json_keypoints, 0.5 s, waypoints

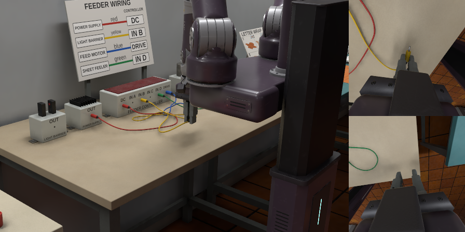R 233 -701 104, 1 0 -100, -1 -100 0, 28. L 296 -48 60, -1 -1 -100, -100 -9 1, 11. Base. Camera -628 1194 613, 59 -74 -33, -78 -63 2
{"right": {"points": [232.7, -701.5, 224.5, 233.7, -676.9, 104.6, 233.3, -725.4, 104.4]}, "left": {"points": [297.3, -47.2, 180.3, 281.3, -49.4, 60.4, 311.7, -46.7, 60.2]}, "base": [0.0, 0.0, 0.000]}

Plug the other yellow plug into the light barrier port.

{"right": {"points": [232.6, -701.4, 224.6, 233.7, -676.9, 104.6, 233.2, -725.4, 104.5]}, "left": {"points": [392.4, 118.1, 188.6, 384.3, 111.8, 68.6, 399.7, 124.6, 68.6]}}
